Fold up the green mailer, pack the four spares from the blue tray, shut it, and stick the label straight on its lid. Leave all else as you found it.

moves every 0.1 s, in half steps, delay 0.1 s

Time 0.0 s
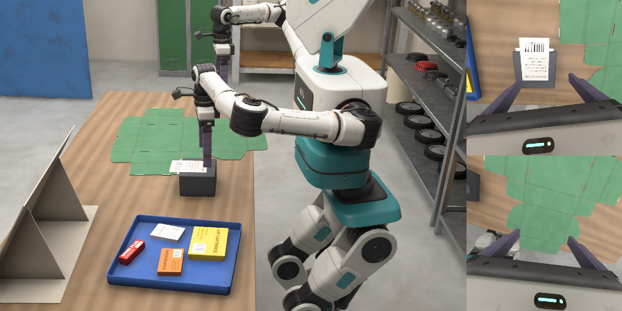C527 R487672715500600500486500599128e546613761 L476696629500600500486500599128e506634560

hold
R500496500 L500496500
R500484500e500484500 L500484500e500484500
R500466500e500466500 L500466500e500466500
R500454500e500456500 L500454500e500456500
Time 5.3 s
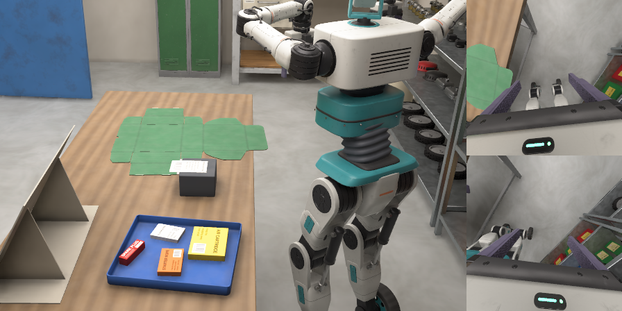C527 R647649787500600500587500549128e711590749 L563673766500600500587500549128e510610712

B505500523
B508500533
L496502501 B510500542
R498500500 B512501551
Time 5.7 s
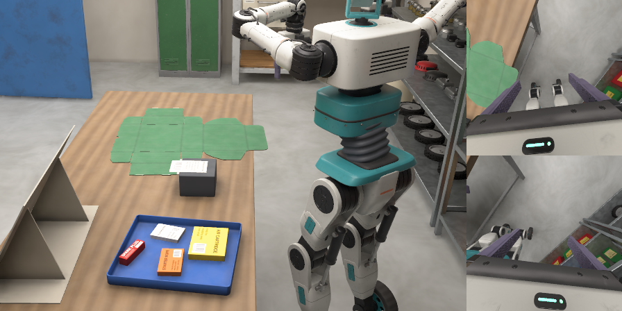C527 R636649792500600500583500556128e705590757 L553673763500600500583500556128e506611707

R496500499 B514501558
L498500500 B515501565
B516501570
B517501574
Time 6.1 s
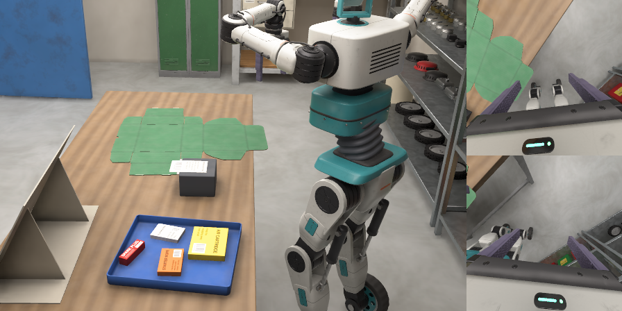C527 R608649800500600500571500571128e683589777 L532673756500600500571500570128e497611693

B518501577
B518501578
B518501578
B517501576
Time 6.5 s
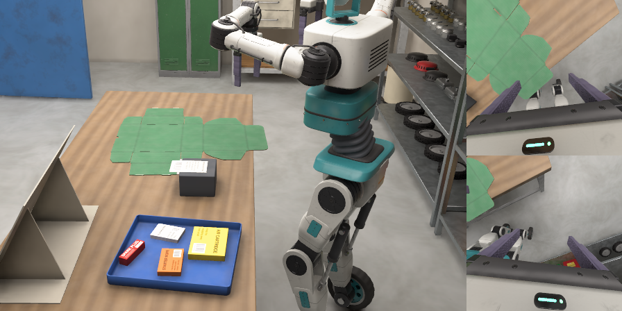C527 R572649802500600500552500585128e651589797 L508673742500600500552500585128e489611672

B517502572
B516501567
B514501562
B512501555
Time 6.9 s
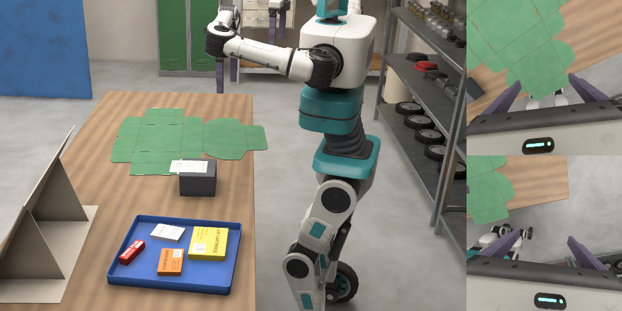C527 R539649796500600500532500595128e616589809 L490673724500600500533500595128e486611651

B511501546
B509500537
R502500502 L502500502 B506500527
B503500517
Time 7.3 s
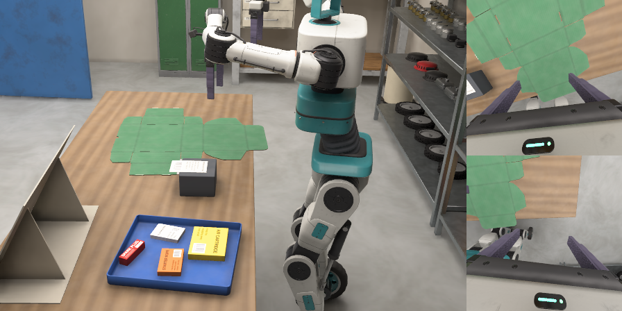C527 R519649789500600500520500598128e592589813 L481673711500600500520500598128e487611637

hold
R502500500
hold
hold
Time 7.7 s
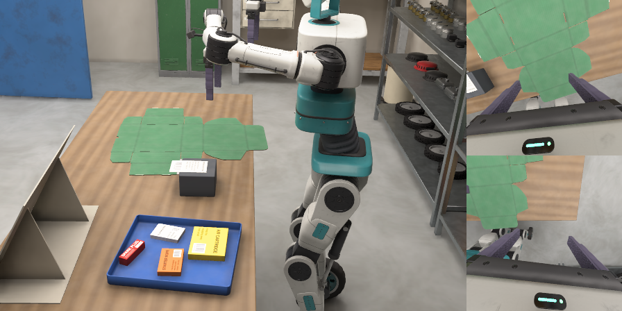C527 R517649788500600500518500598128e588589813 L480673709500600500518500598128e488611635

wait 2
R500500502
R499502510498504502500
R495504518495508505500
R494506525493512507500e519522509
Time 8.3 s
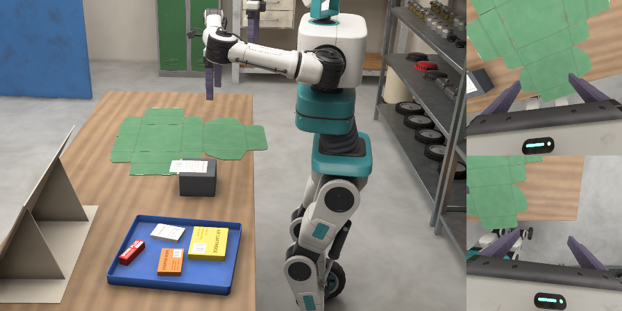C527 R517649789499600499519501598128e588590813 L480673709500600500518500598128e488611635

R493510533491516509500e521526509
R488514539490518511500e522540513
R488522543488520510500e522552515
R485530544484522510500e520560515
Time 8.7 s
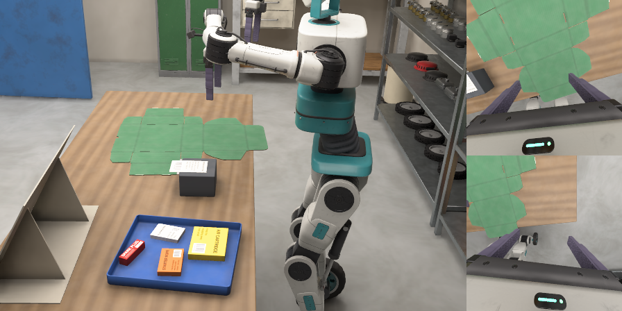C527 R515651796492599493529509595128e593598816 L480673709500600500518500598128e488611635

R480540541482522511500e516566515
R474550537482520510500e508572513
R468558526482518510500
R457566514481514507500
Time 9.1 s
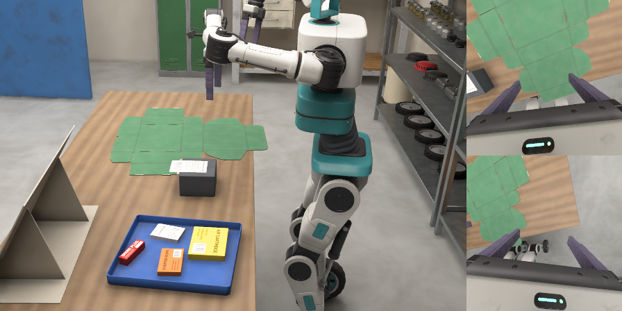C527 R511660805482597481543525587128e596612819 L480673709500600500518500598128e488611635

R447568500481510507500e467586505
R440572485483506504500e458574500
R428570467488502502500e440568495
R418566451491498503500e425560491
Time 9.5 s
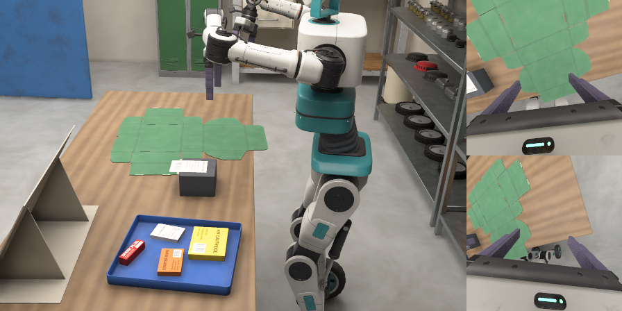C527 R500675805476592469548539578128e589631820 L480673709500600500518500598128e488610635

R414558441493494503500e421552484
R411548430498490502500e412538479
R412536424504486503500e407520476
R414526423510484503500e409508472
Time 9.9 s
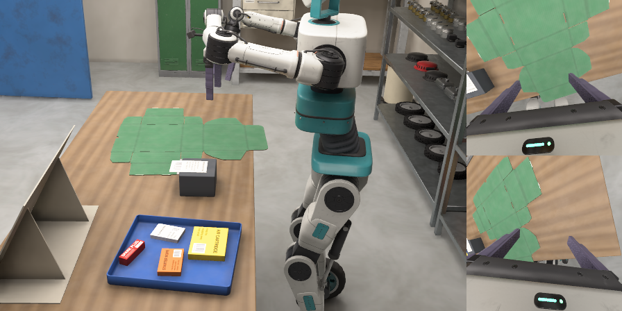C527 R481688793477590463544544578128e570643817 L480673709500600500518500598128e488610635

R418516425514484504500e410502466
R423506432516484504500e416488465
R432500439518484505500e426476467
R439494446519486507500e434476466
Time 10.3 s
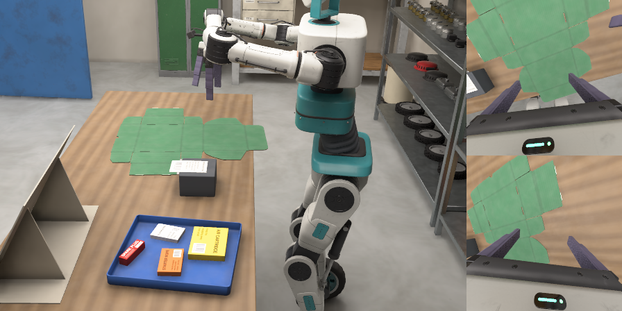C527 R463692776480593468533537587128e550643810 L480673709500600500518500598128e488611635

R446488456519488507500e444476467
R455486465519490507500e452472471
R462486472517490507500e461476474
R471488479513492506500e471478479
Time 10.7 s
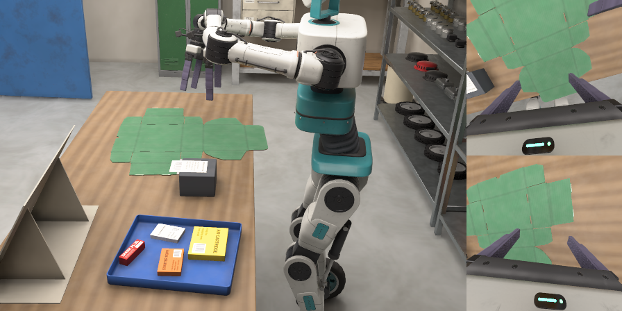C527 R451690766479596480522524594128e536637802 L480673709500600500518500598128e488611635

R480490487510496503500e484482487
R487492494506498503500
hold
hold
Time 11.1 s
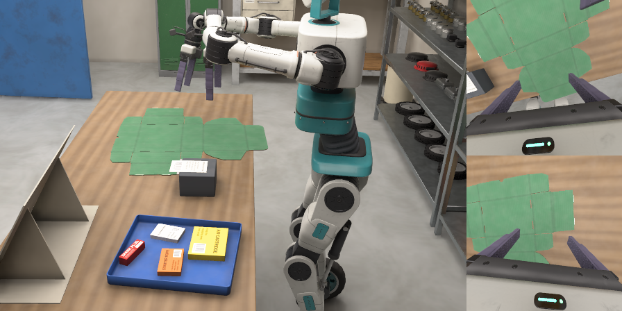C527 R446688763477596487518517597128e531634799 L480673709500600500518500598128e488611635

hold
hold
R499506492500500500460 L481508493502500502460
R498512486500500500460 L461518488503500507460
R497516481500500500460 L440528481507498509460
